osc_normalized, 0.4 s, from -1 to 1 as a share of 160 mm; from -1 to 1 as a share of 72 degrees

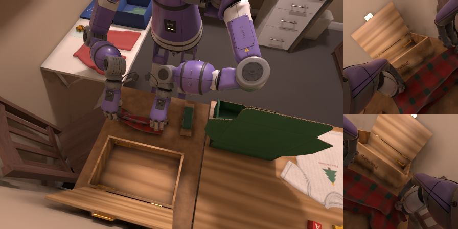R 440 -136 848, 10 0 -100, 100 0 10, 0, tips 18 40 123, 21 57 125, 3 48 126, -12 47 122. L 428 40 849, 10 0 -99, -99 0 -10, 0, tips 16 -49 121, 21 -62 125, 4 -61 124, -12 -58 122. Base. Camera 733 158 1527, -47 -8 -88, -24 97 3

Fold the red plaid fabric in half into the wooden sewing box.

[0.192, 0.012, -0.188, -0.004, -0.067, 0.000, 1.00, 0.000, 0.000, 0.000, 0.000, 0.000, 0.000, 0.000, 0.000, 0.000, 0.000, 0.000, 0.000, 0.211, 0.012, -0.188, -0.004, -0.061, 0.001, 1.00, 0.000, 0.000, 0.000, 0.000, 0.000, 0.000, 0.000, 0.000, 0.000, 0.000, 0.000, 0.000, 0.000, 0.000, 0.000]
